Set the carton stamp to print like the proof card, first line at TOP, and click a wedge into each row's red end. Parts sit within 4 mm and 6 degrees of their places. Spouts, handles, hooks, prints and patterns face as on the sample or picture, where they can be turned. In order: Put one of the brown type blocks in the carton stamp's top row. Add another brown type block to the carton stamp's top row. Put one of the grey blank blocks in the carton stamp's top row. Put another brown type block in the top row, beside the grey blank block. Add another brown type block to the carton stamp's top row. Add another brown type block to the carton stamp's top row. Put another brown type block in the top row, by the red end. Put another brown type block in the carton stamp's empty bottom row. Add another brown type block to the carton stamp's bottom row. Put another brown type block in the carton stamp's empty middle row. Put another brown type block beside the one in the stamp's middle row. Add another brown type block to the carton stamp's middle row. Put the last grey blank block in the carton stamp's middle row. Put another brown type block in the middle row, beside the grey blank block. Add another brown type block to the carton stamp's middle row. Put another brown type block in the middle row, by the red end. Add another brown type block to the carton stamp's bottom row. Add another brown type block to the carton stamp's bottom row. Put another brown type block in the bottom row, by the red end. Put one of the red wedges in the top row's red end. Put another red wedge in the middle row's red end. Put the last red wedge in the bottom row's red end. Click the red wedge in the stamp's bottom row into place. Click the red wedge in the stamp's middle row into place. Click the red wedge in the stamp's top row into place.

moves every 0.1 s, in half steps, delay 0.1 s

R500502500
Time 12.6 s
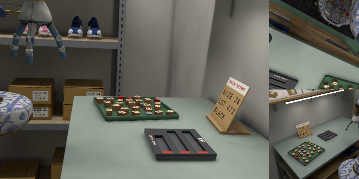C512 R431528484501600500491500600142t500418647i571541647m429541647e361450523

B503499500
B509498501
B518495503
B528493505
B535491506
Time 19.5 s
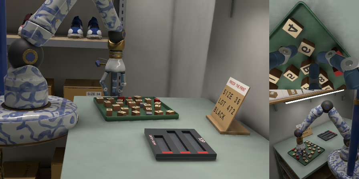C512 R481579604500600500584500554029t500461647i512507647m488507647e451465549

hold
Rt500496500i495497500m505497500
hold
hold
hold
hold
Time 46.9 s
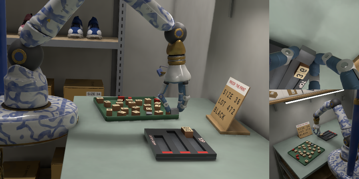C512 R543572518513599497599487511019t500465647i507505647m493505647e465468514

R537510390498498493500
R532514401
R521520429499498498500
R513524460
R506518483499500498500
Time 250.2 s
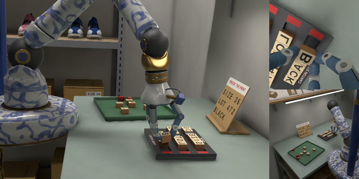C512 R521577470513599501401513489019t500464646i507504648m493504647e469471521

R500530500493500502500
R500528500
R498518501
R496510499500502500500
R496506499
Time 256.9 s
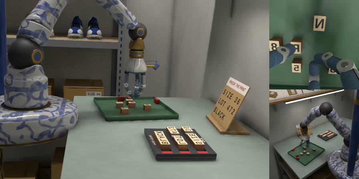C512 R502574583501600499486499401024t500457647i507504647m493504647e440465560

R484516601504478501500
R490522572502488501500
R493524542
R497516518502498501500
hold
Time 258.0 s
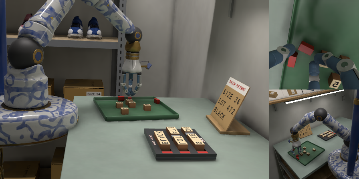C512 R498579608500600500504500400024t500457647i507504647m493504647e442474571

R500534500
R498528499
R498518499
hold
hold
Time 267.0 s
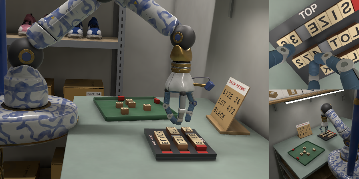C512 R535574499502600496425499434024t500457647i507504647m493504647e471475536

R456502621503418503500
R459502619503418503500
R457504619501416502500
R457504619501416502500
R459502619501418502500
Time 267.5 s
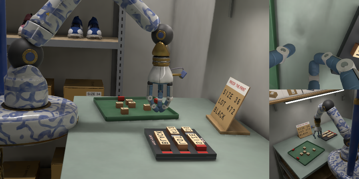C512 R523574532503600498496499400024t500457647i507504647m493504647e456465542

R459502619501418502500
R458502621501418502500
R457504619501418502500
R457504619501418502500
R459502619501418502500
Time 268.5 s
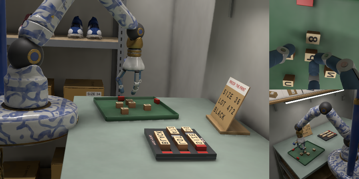C512 R499575598500600499600500492024t500457647i507504647m493504647e447466557

R476520570502478501500
R483524541502492501500
R493518519502498501500
hold
hold
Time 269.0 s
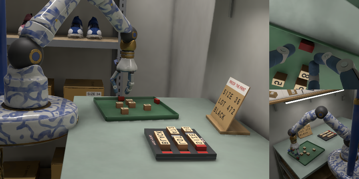C512 R493579615500600500599500511024t500457647i507504647m493504647e448472565

hold
hold
Rm494504500
hold
hold
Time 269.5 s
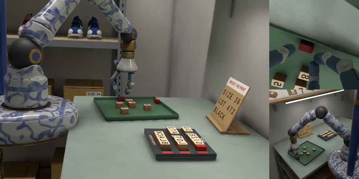C512 R493579615500600500599500511025t500457647i507504647m491505647e448472565

Rm497502500
hold
hold
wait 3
R498516499
R498528499500502500500
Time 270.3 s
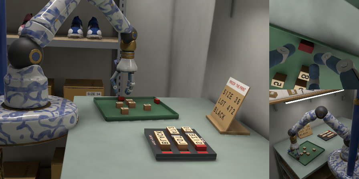C512 R493580615500600500599500511028t500457647i507504647m487508647e448472565

R498532499
R501528498500502500500
R500518500
R500508500
hold
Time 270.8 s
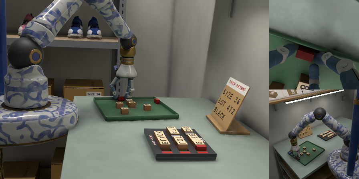C512 R493586615500600500600500510028t500457647i507504647m487508647e449475567

hold
Rt500509500
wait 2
Rt500505500
Rt500507500
Rt500508499i500497500
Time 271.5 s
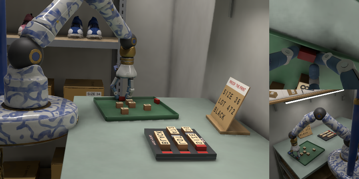C512 R493586615500600500600500510024t500464647i507505647m487508647e449475567

Rt500509498i500496499
Rt500508497i500493498
Rt500506497i499491497
hold
hold
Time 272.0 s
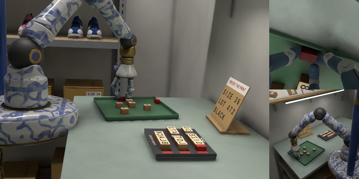C512 R493586615500600500600500510023t500468647i508506647m487508647e449475567

hold
R500482500
R501460498
R504444485
R512440464500502500500
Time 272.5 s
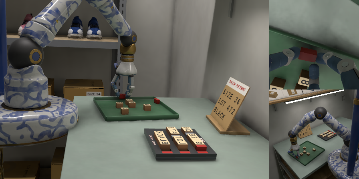C512 R493581614500600500600500510023t500467646i508505647m487508647e448473566

R523454429
R533472399499502502500
R539488382499504504500
R540500378499506504500
R539504382497506503500e508488461
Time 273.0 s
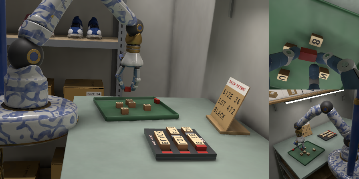C512 R500570593499600501600501507023t500467646i508505647m487508647e447464552

R539502382497504503500e512492464
R540502380498504506500e516496461
R540504378498506506500
R540504380499506504500
R540504380499506502500
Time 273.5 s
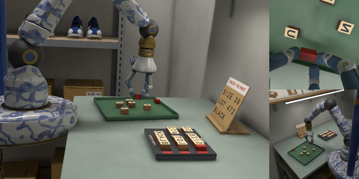C512 R511571561495600500600505502023t500467646i508505647m487508647e451462541

R540504380497506503500
R538504380497506503500
R539504382499506504500
R539504382499506504500
R539504382499506502500
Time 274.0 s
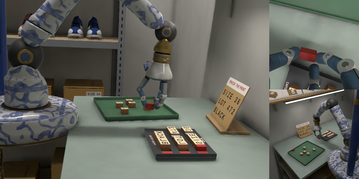C512 R521571528491600500600509497023t500467646i508505647m487508647e459465530

R540504380499504502500
R540504380499504504500
R539504382499506504500
R539504382499506502500
R537506382498504501500
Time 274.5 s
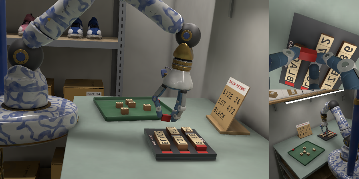C512 R534572492487599501599513491023t500467646i508505647m487508647e474477513

R535514389498504501500
R531520405
R522526431
R512530462
R505520487
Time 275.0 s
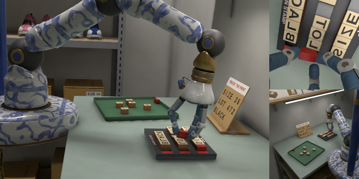C512 R541575468486599501598514489023t500467646i508505647m487508647e481489502

R503508497
hold
hold
R498510501501502498500
R497518503501504498500
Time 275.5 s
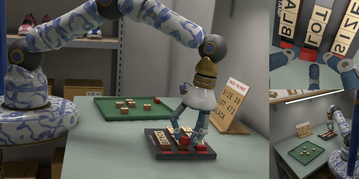C512 R542578466487599500598513489023t500467646i508505647m487508647e482491501

R499518504
R501516504
R499514504
R499512502
R502508501
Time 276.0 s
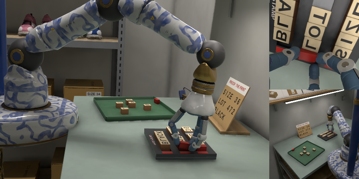C512 R542582467487599501598513487023t500467646i508505647m487508647e482491501

R504506501501500498500
R502506501502500494500
R498506501503500490500
R494504500502500486500
R494504500503502482500
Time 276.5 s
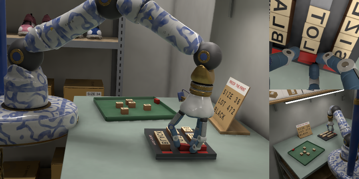C512 R542583467492600502599508488023t500467646i508505647m487508647e481490500

R496502501502502484500
R500500500501500488500
hold
hold
hold
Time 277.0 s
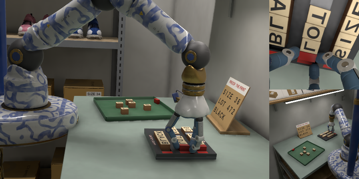C512 R542583467503600503599497487023t500466646i508505647m487508647e477484500

Rt500488500i497498499
Rt500481499i496497498
Rt500477499i495497498
Rt500491500
R496504501500500500500t500499501i500501500
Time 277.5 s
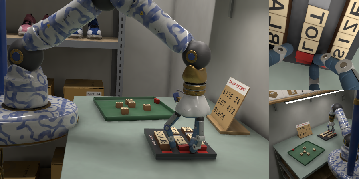C512 R542583467503600503599497487029t500453645i505503646m487508647e477484500

Rt500504502i502501501
Ri505502502
Rt500502501i506502502
Rt500502501i507502502
Ri504501501
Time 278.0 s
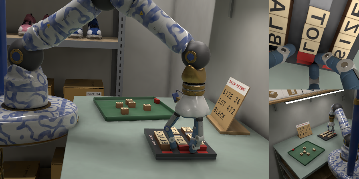C512 R542583467503600503599497487029t500457647i508505647m487508647e477484500

Ri499499500
Rt500501500i496499499
hold
R502502499i497499499
R504498499
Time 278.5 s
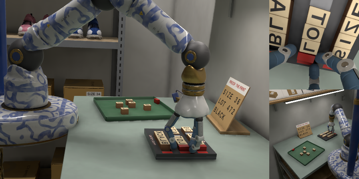C512 R542583467503600503599497487028t500459648i508505647m487508647e477484500

R503482505500496500500
R501466519500492500500
R495460550500484500500
R490464584500472500500
R489478607500460500500
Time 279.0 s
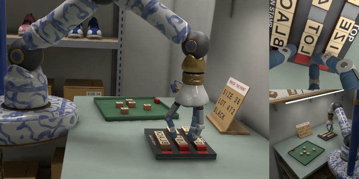C512 R542576474503600503600497496027t500459648i507504647m487508647e475480503

R487492621499450502500
R488500625499446502500e482474553
R489502623499444502500
R489504623500442500500
R486504625500442500500
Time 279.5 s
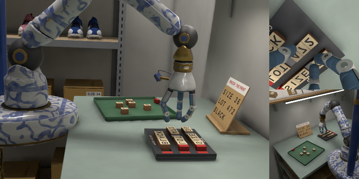C512 R538574507501600503590498544027t500459648i507504647m487508647e469472516

R486502625500442500500
R488502625499442502500
R489502623499444502500
R487504623500444500500
R487504621500442500500
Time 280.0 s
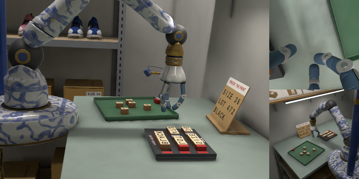C512 R534574545499600501549499587027t500459648i507504647m487508647e467470529

R489502623500442500500
R489504623501444498500
R489504623501444498500
R488502625500442500500
R489502623500444500500
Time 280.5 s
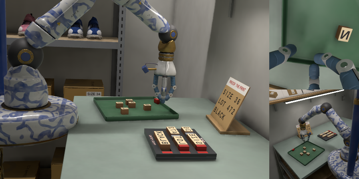C512 R531574579499600500496500600027t500459648i507504647m487508647e469476541

R487504623502448499500
R487506621502452499500
R489510615501462498500
R490514601501474498500
R491520572502486499500
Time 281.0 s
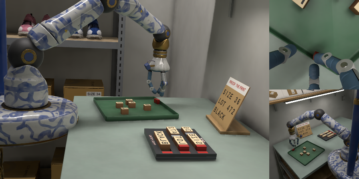C512 R527576608500600499459500591027t500459648i507504647m487508647e472485554

R496524540
R499516518
R501508504500500500500
hold
hold
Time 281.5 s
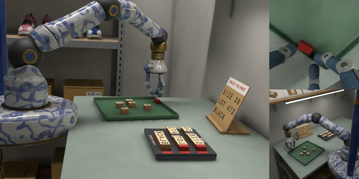C512 R527579616500600500455500589027t500459648i507504647m487508647e473492561

Rt500497500m506496500
hold
Rt500498499
hold
hold
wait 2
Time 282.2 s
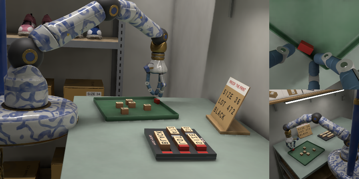C512 R527579616500600500455500590024t500457647i507504647m492504647e473492560

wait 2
R498510499
R498518499
R498522499500502500500
R499520498
R498512499
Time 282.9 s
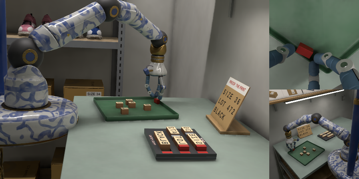C512 R526582616500600500456500590024t500457647i507504647m492504647e473493561

R499506502
R496502509
R492502514
R491502518
R491502520
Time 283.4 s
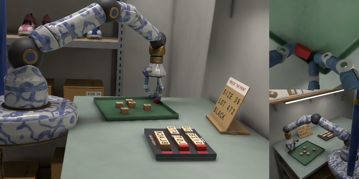C512 R525583619500600500456500590024t500456647i507504647m492504647e473494563

R491502520
R492502516
R496506509
R500508500
R501512496t500501500
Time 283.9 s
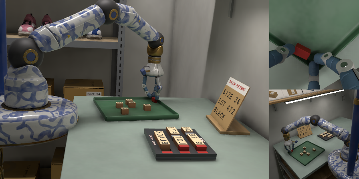C512 R523584622500600500456500590025t500456647i507504647m492504647e472495565

R501514498t500502500
Rt500501500
hold
hold
Rt500507500
hold
